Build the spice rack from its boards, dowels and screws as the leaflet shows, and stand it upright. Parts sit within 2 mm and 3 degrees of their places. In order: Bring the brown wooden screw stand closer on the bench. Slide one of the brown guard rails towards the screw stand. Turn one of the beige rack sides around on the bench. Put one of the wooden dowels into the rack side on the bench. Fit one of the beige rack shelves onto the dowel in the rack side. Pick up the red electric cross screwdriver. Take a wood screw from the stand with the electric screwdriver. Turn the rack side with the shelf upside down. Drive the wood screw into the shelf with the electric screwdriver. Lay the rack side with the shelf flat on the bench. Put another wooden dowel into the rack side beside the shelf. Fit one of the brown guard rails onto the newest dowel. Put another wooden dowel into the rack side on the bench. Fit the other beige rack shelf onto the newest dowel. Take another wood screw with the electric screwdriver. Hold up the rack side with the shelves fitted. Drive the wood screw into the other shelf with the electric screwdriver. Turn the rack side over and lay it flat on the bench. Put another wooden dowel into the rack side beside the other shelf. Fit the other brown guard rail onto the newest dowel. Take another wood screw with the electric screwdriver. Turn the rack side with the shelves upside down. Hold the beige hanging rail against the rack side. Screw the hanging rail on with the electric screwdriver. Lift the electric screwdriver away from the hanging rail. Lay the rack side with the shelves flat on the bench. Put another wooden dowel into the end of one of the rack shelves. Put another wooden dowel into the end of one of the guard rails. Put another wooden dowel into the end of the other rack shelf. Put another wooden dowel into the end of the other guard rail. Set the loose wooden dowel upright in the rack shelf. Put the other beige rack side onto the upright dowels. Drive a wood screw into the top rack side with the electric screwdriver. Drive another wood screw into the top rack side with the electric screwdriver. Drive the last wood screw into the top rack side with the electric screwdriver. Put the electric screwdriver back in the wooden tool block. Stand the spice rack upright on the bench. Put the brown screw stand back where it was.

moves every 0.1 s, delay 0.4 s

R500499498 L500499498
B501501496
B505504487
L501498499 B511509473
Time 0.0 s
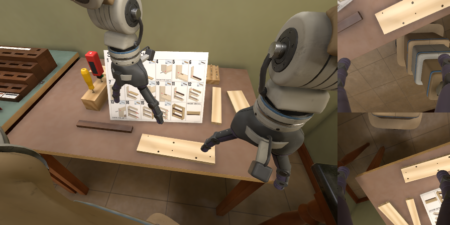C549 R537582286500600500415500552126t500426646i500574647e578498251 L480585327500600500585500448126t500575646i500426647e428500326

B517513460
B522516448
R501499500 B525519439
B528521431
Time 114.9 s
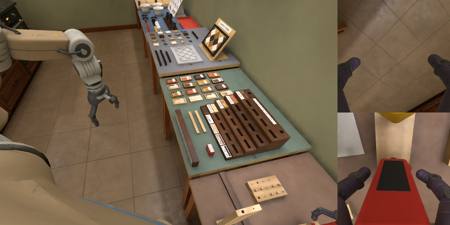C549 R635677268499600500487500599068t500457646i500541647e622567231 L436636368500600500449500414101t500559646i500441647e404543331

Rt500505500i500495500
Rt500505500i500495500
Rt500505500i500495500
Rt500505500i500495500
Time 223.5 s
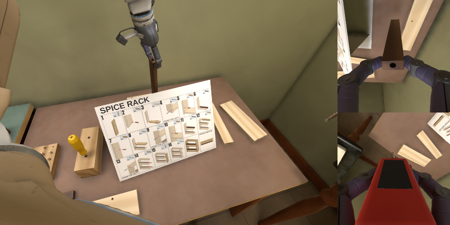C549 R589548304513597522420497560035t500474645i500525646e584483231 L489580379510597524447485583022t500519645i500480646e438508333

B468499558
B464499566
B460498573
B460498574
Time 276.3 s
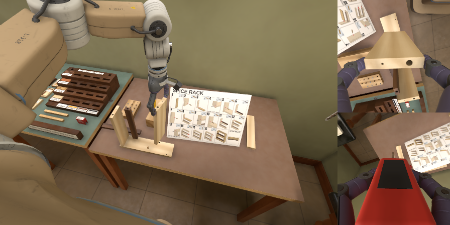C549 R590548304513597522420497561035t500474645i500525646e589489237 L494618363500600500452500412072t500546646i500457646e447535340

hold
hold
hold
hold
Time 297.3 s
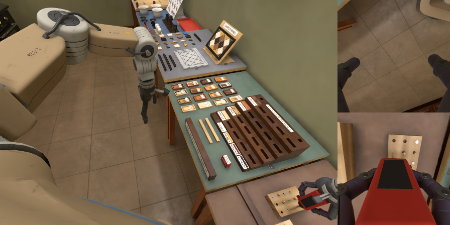C549 R629669289498600501475499597035t500474644i500525646e608567247 L482637373500600500473500404102t500560646i500441646e444544342

R499500495
hold
hold
hold
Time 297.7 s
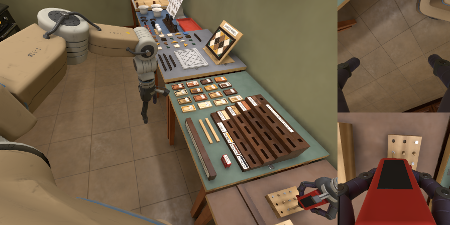C549 R629669289498600501475499597035t500474644i500525646e607567247 L482637373500600500473500404102t500560646i500441646e444544342

R498492496
R498483496
R499474497
R499469497
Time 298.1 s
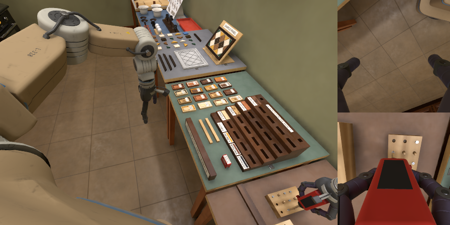C549 R629669289498600501475499597035t500474644i500525646e608567247 L482637373500600500473500404102t500560646i500441646e444544342

R499472497
R499479497
R499487498
hold
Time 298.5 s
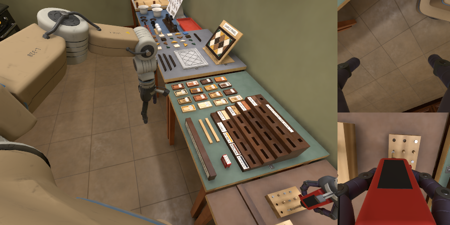C549 R628662288498600501475498597035t500474645i500525646e614559244 L482637373500600500473500404102t500560646i500441646e444544342

hold
hold
hold
hold
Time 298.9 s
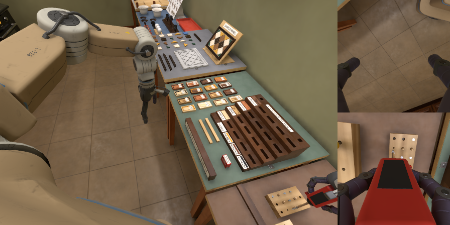C549 R628656288498600501475498597035t500474645i500525646e616556243 L482637373500600500473500404102t500560646i500441646e444544342

R494485500501498499500 L508497493500501500500t500499500i500501500
R489471502501495498500e505480500 L518496486500502500500
R485457504502493497500e506468499 L528494479500504500500
R480447506502491497500 L536493473500505500500
R478441508503489497500 L541492470500506500500
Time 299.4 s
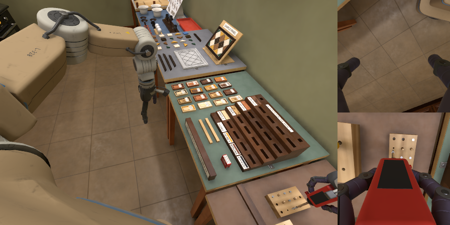C549 R627654289498600501474498597035t500474645i500525646e617554242 L484637372500600500472500404102t500559646i500441646e445544341

R476438509503488497500 L545493468500507500500
R477437509502488497500 L546492469500507500500
R476437509502488497500e487460505 L545492469500506500500
R476438509502489497500e482455504 L540492471500505499500
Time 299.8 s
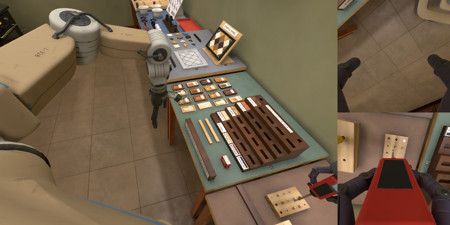C549 R620634292503600505461496592035t500474645i500525646e620540240 L498636362500600500466500406100t500559646i500442646e454544341

R476437509502489497500e478453503 L535493474500505499500
R475437510503488497500e475455502 L526494480500504499500
R475438510503488497500e473459501 L518495486500503500500
R475438510502488497500e468460499 L508497492
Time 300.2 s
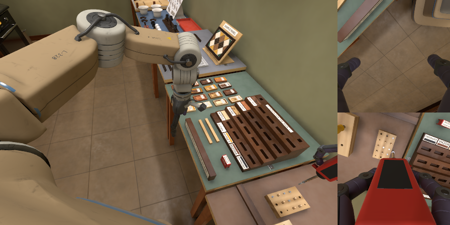C549 R610608297507599510446495584035t500474645i500525646e616522239 L517632349500600500457500410100t500559646i500442646e469543337

R476438510502489497500e466463499
R477441510503490497500e466468498 L498499499
R478446509503490497500e465472497
R483456506502492498500e470479499
